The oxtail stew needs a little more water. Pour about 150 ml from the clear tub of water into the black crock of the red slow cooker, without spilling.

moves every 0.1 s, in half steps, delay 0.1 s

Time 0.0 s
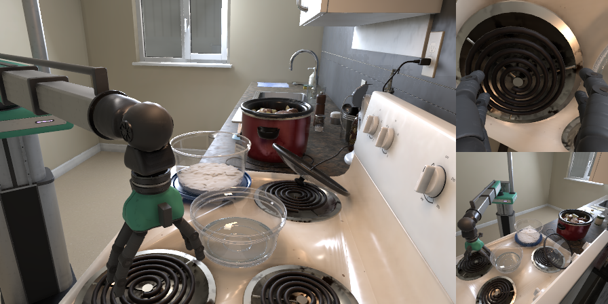C520 R472594363500600500580500560126t518426647i518574647m482574647r482426647e454533379

hold
R494500504497500497500
R488500510493502491500
R478498520488506485500
R472494526482510479500
R468490529480512474500
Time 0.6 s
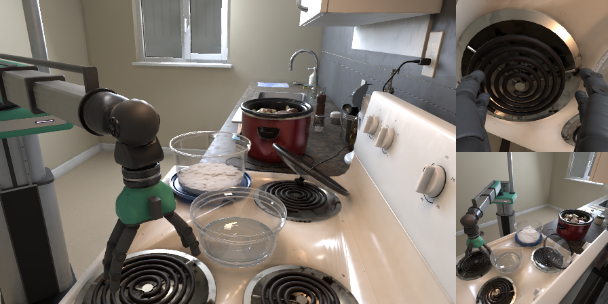C520 R468594366511599491582496557126t518426647i518574647m482574647r482426647e443533388

R469486527482514474500
R472482524484514473500
R475478523485514471500
R475476521485516471500
R479474518487516472500
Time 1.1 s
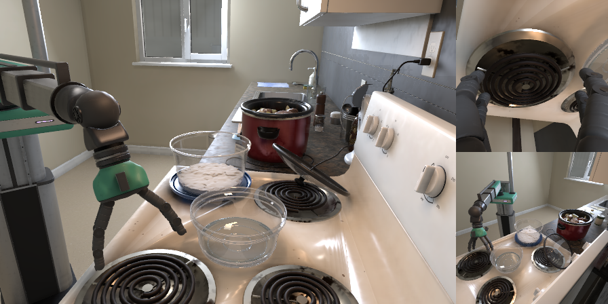C520 R461588372534590472587482546126t518426647i518574647m482574647r482426647e422533406

R484470515489516471500
R484466514491516471500
R487466512494516470500
R490466509494516468500
R495464507496516469500
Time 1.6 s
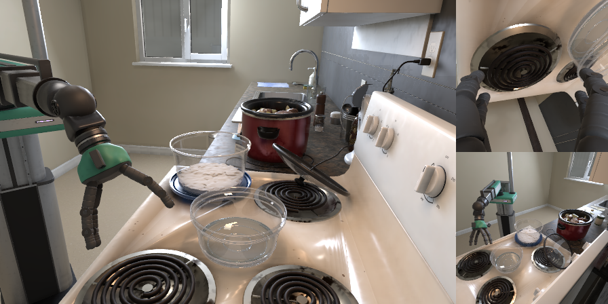C520 R458578376554573458584457533126t518426647i518574647m482574647r482426647e407533418

R497462508498514470500
R500462506499514468500
R502462507501514467500
R504462506505512468500
R504460506505510468500
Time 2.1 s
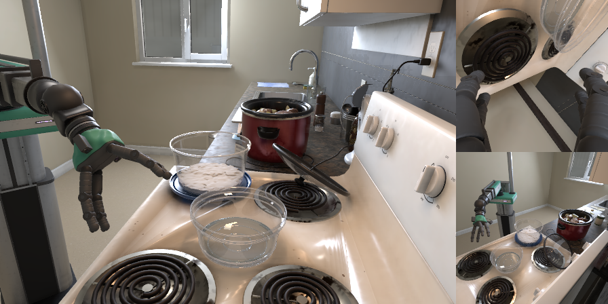C520 R459568377566557452572435523126t518426647i518574647m482574647r482426647e399533424

R506460506507510469500
R508462507510510467500
R508462507512508468500
R508464507513508469500
R510466508515508469500
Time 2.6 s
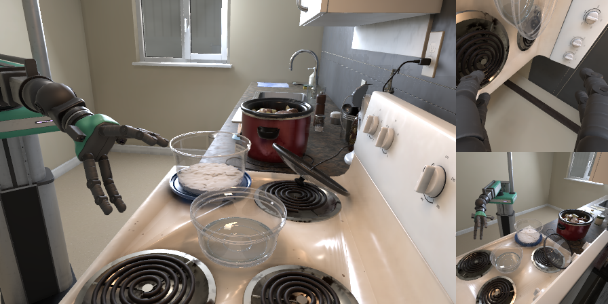C520 R461556379578538450548412507126t518426647i518574647m482574647r482426647e395533427

R512466509515506469500
R512466509517504470500
R512470509519502471500
R514472509521502471500
R514472509520502473500
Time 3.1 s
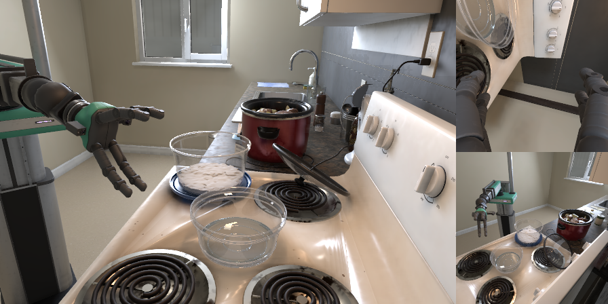C520 R465548382584525452523403491126t518426647i518574647m482574647r482426647e395533428

R513474511522500474500
R515478512524498475500
R516480510525498477500
R516480510525498477500
R515482512527498478500
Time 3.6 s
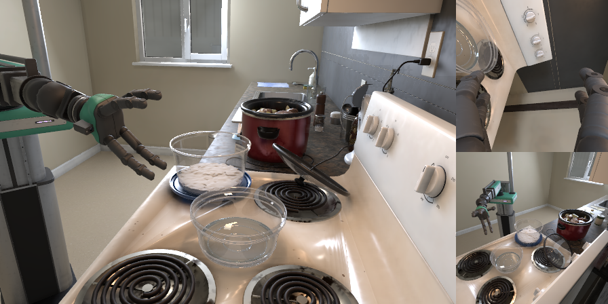C520 R469542385589515457500405468126t518426647i518574647m482574647r482426647e395533428

R517486512528498480500
R517488512528498480500
R515490512530498483500
R515492512531498484500
R516494510531496484500
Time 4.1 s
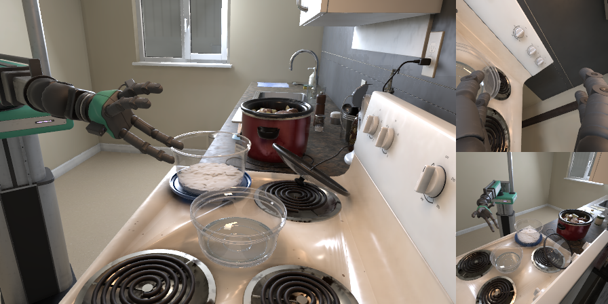C520 R473539388592510462485420442126t518426647i518574647m482574647r482426647e398533428

R516496510531496486500
R515496512532498488500
R514496514533498486500
R515496512531498486500
R515498512532498488500
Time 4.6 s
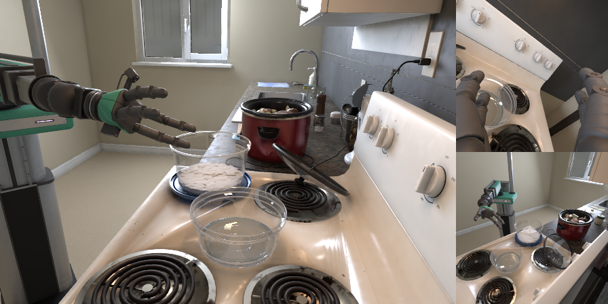C520 R478538391594508467477444420126t518426647i518574647m482574647r482426647e401533428

R514496514532498488500
R514496514532498488500
R514496514532498488500
R512496513532500488500
R510496512534500489500
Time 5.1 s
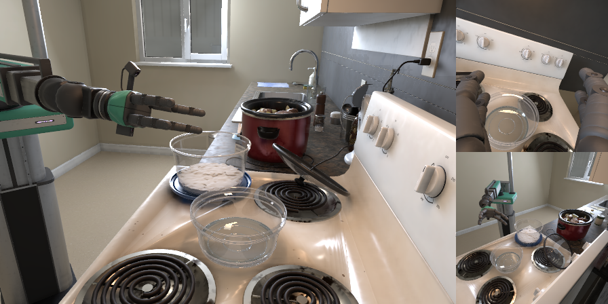C520 R481537395595507471473475407126t518426647i518574647m482574647r482426647e404533429

R511496510531500490500
R509496510525500490500
R506496506520500492500
R502498505514500497500
R503500503507500498500
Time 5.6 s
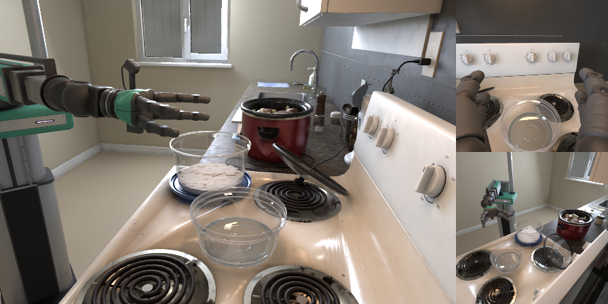C520 R484536398596505472472499404126t518426647i518574647m482574647r482426647e405533431

R501498503503500499500
hold
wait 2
Rt500498499i500502499m500502499r500498499
Rt500490495i500510495m500510495r500490495
Rt500481488i500520489m500520489r500480489
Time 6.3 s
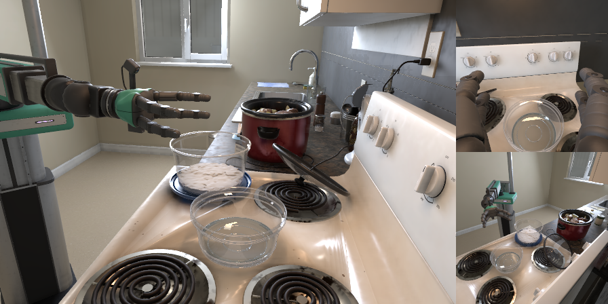C520 R484536398596505472472500404126t518423645i518576646m482576646r482424646e405533431

Rt500477483i500525484m500525484r500475484
Rt500482485i500520486m500520486r500480486
Rt500491491
hold
hold
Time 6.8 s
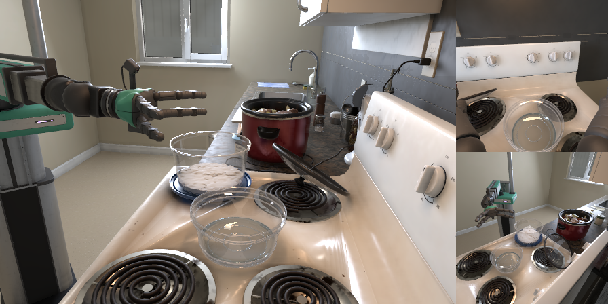C520 R484536398596505472472500404126t518400627i518602629m482602629r482398629e405533431

hold
R500504500
R500510500e501510498
R500520500e501522498
R500532500e501532498
R500540500e501538498
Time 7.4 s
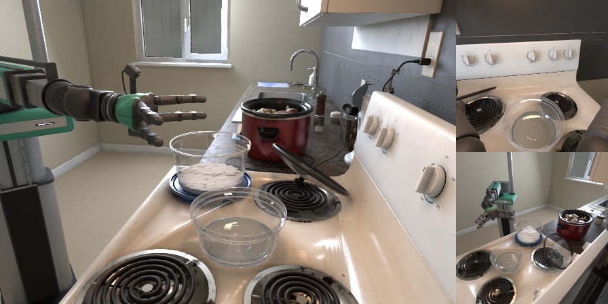C520 R484540398596505472472500404126t518400627i518602629m482602629r482398629e405537431

R500548500e501542498
R500554500e501542498
R500556500e501542498
R500550500e501542498
R500548500e501542498
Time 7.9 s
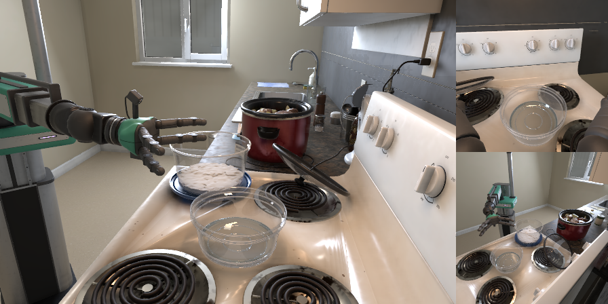C520 R484554398596507472472500404126t518400627i518602629m482602629r482398629e405549431

R500548500e501542498
R500548500e501542498
R500546500e501542498
R500550500e501542498
R500550500e501542498
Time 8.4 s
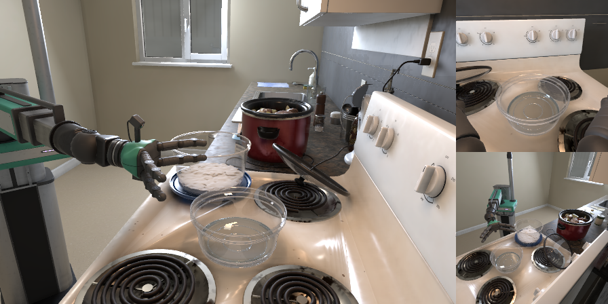C520 R484567398596507472472500404126t518400627i518602629m482602629r482398629e405562431

R500548500e501542498
R500548500e501542498
R500546500e501542498
R500546500e501542498
R500548500e501542498
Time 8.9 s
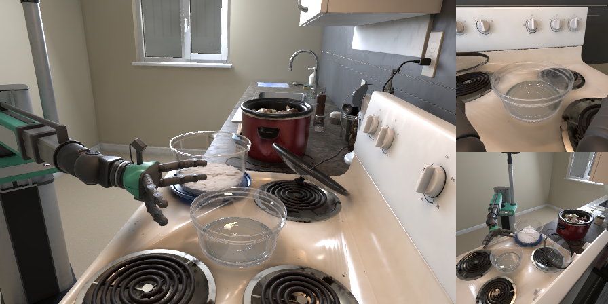C520 R484580398596507472472500404126t518400627i518602629m482602629r482398629e405574431

R500548500e501542498
R500548500e501542498
R500544500e501542498
R500538500e501542498
R500528500e501532498
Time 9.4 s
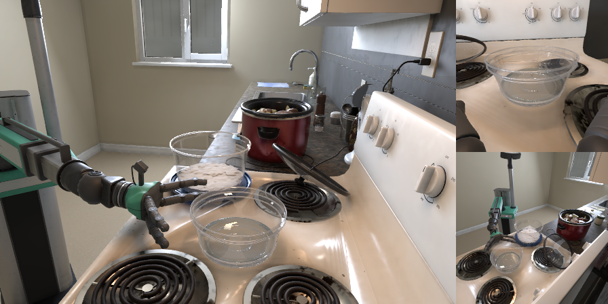C520 R484590398596506472472500404126t518400627i518602629m482602629r482398629e405587431

R500516500e501516498
hold
hold
R514500497
R531502492499500502500
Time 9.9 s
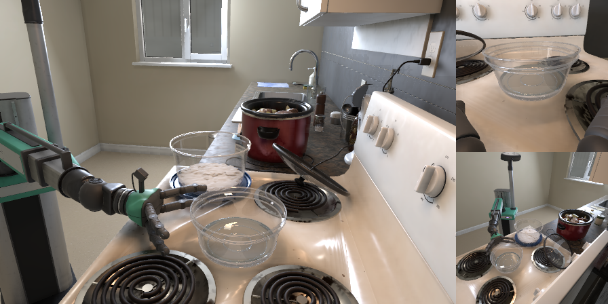C520 R485592398596505472472500404126t518400627i518602629m482602629r482398629e406589430

R545506487501500503500
R554506486501500503500
R552506485501500503500
R546506485501500503500
R538506488501500503500
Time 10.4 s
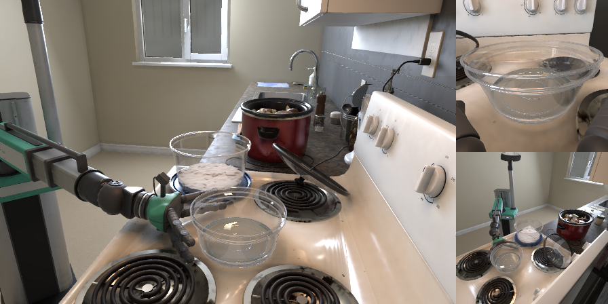C520 R499594393596508472472500404126t518400627i518602629m482602629r482398629e419589426

R533504491
R524502494
R517502495499500502500
hold
hold
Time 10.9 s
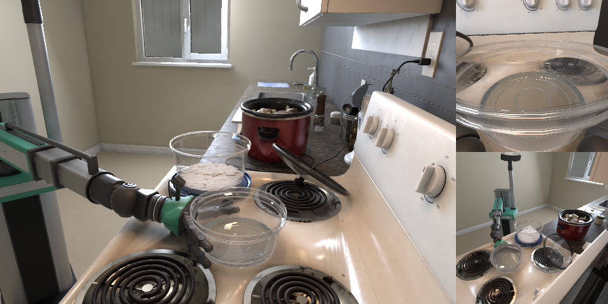C520 R504595392596509472472500404126t518400627i518602629m482602629r482398629e425589424

R500500500
hold
Rt500505504i500495503m500495503r500505503
Rt500513510i500486508m500487508r500513508
Rt500513511
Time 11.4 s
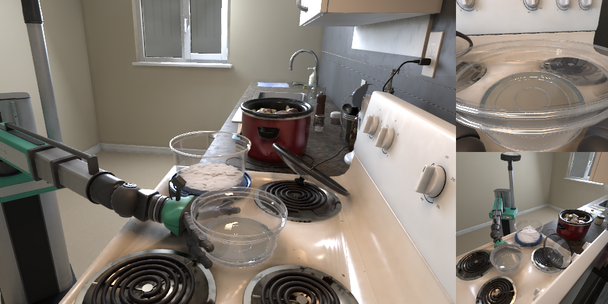C520 R504595392596509472472500404126t518405631i518597632m482597632r482403632e425589424

Rt500498498i500501499m500488507r500512507
Rm500490507r500510507
Rt500501501i500498502m500496503r500504503
Rt500508506i500491506m500497502r500503502
Rt500510507i500487507m500493502r500506502
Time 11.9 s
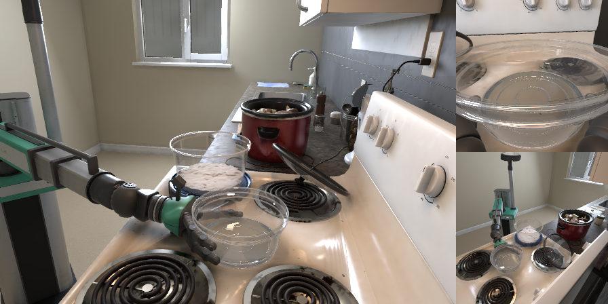C520 R504595392596509472472500404126t518408635i518593634m482585640r482415640e425589424

Ri500491505m500495502r500505502
Rt500505503m500495502r500505502
Rr500505502
Rm500495502
hold
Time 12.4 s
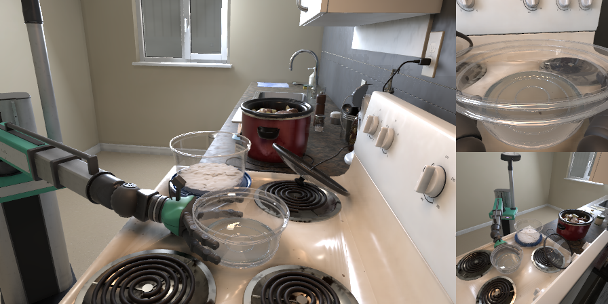C520 R504595392596509472472500404126t518410636i518590636m482584640r482417640e425589424

hold
Ri500494503r500505502
hold
Rm500495503
Rt500504502i500495503
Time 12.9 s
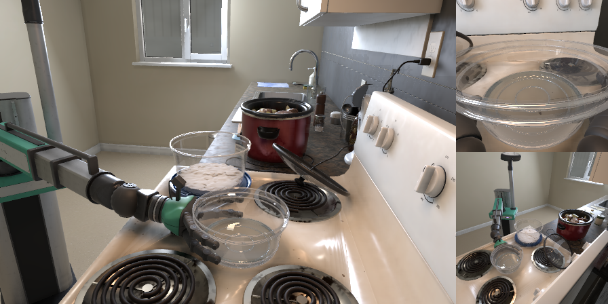C520 R504594392596509472472500404126t518410636i518590636m482584640r482417640e425589424

Rm500494503
hold
hold
hold
hold
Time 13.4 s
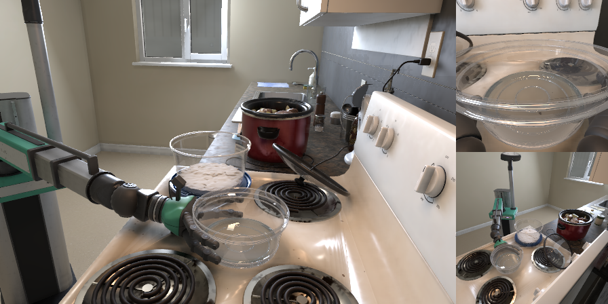C520 R504595392596509472472500404126t518411636i518590636m482583640r482417640e425589424

Rt500503502r500506503
hold
hold
Rt500502501i500498501m500497501r500503501
Rt500501500i500501500m500501500r500500499
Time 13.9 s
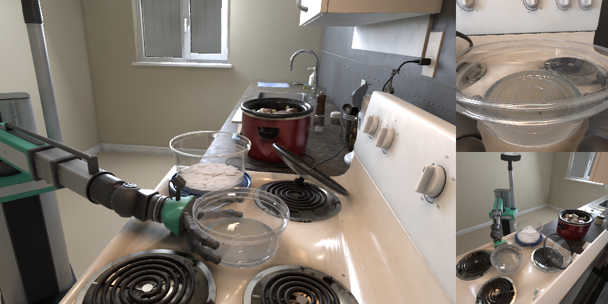C520 R504595392596509472472500404126t518410636i518590636m482584640r482417640e425589424

Rt500499499i500502499m500502499r500498499
Rt500497497i500503498m500503498r500497498
Rt500496496i500504498m500504497r500496497
Rt500494495i500507496m500510493r500490494
Rt500496498i500504498m500510494r500490495
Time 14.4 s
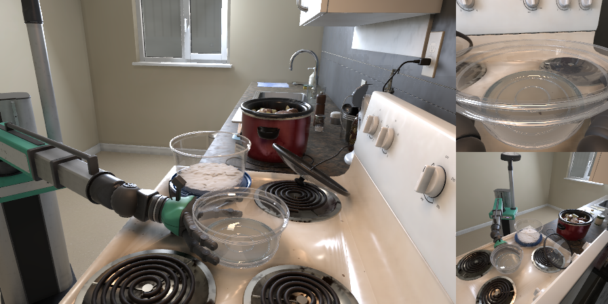C520 R504595392596509472472500404126t518406632i518596632m482589637r482412637e425589424

Rt500497498m500508495r500491495
Rt500499500
Rm500502499
R500500500500498500500
R501500498500494500500
R499500496500492500500
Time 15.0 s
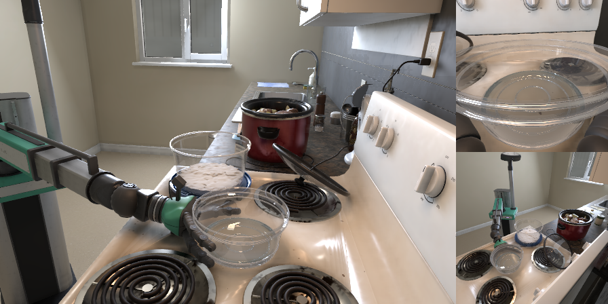C520 R504595392596509474474500403126t518403631i518598631m482598632r482403632e425589423

R499500496500488500500
R501500498502486501500
R501500498500486500500
R501500498500488500500
R501500498500490500500
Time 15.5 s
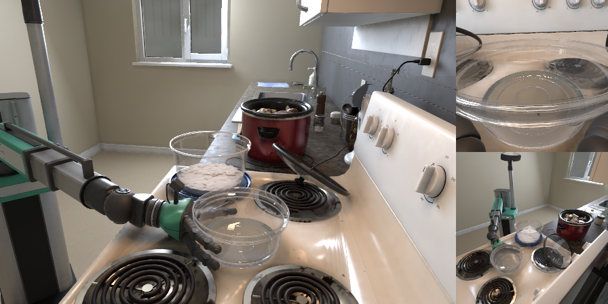C520 R504595392598509485485500401126t518403631i518598632m482598632r482403632e424589416

R501500498500494500500
hold
hold
Rt500505504i500496502m500496502r500505502
Rt500513510i500488508m500488508r500513508
Rt500510508i500488508m500488508r500512509
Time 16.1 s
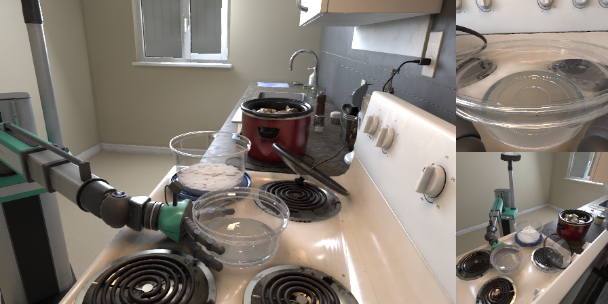C520 R504595391599509489488500401126t518405633i518596633m482595633r482406634e424589414

Rt500497498i500501499m500490507r500512509
Ri500503498m500493505r500506505
Rm500493504r500507504
Rt500507504i500499500m500494502r500506502
Rt500511507i500493504m500489504r500511504
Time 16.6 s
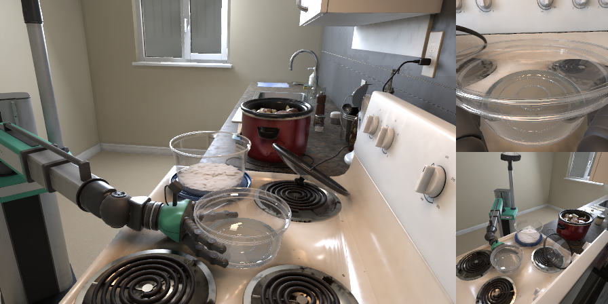C520 R504595391599509488488500401126t518405633i518595633m482585641r482417642e424589414

Rt500512507i500490506m500487505r500515505
Rm500487506
Rm500486506
Rr500512505
hold
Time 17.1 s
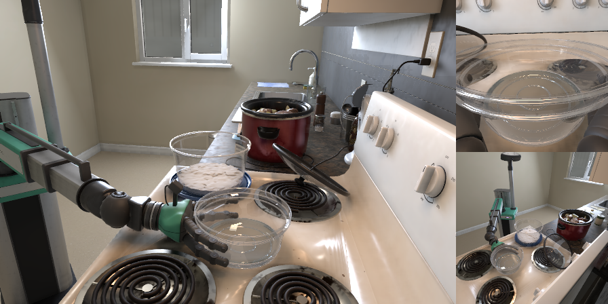C520 R504595391599509489488500401126t518414638i518591636m482583641r482420643e424589414

R500500500t500504502
hold
Rt500506503i500491505m500482507r500516506
Rt500512505i500483508m500473509r500526508
Rt500513506i500482509m500472509r500527508
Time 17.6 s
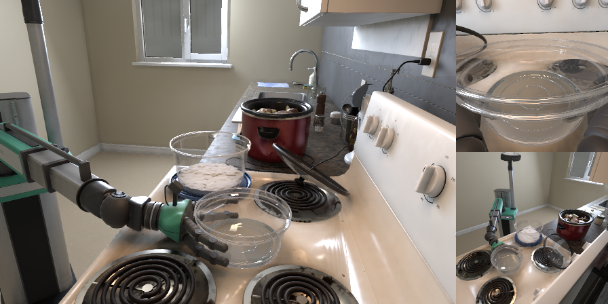C520 R504595391599509488488500401126t518414639i518590636m482583641r482420643e424589414

Rt500513506i500482509m500471509r500529508
Rt500514506i500481509m500469509r500530508
Rt500515506i500480509m500468509r500531508
Rt500515506i500479509m500467509r500533508
R500500500t500516506i500478509m500465509r500535508
